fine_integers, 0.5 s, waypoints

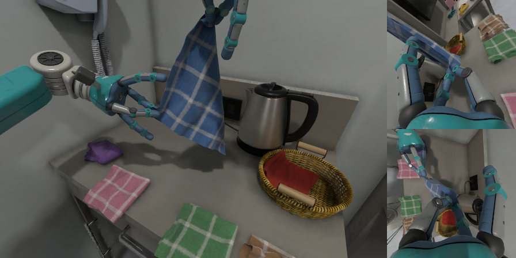R 490 95 511, 47 42 -78, 59 -80 -8, 0, tips 0 -2 124, 75 0 122, 0 6 127, -75 0 122. L 469 207 340, 12 -94 -32, -99 -10 -8, 0, tips 0 7 126, 75 0 122, 0 -1 126, -75 0 122. Base. Head 17 32. Camera 162 27 508, 81 25 -52, 30 -95 0
49046,9548,51073,-26051,-8149,-8718,0,0,-246,12388,7526,0,12200,0,550,12746,-7511,0,12170,46892,20673,33957,15062,-14429,11718,0,0,750,12616,7527,0,12173,0,-76,12556,-7509,0,12217,0,0,0,3014,5504

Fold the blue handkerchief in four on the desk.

48477,8822,50730,-24794,-4536,-7578,0,0,1549,11129,7520,0,12176,0,-2618,10642,-7603,0,12169,47202,21980,35407,15788,-15827,11060,0,0,-1475,11251,7602,0,12147,0,2542,10809,-7499,0,12224,3,0,-6,3017,5506
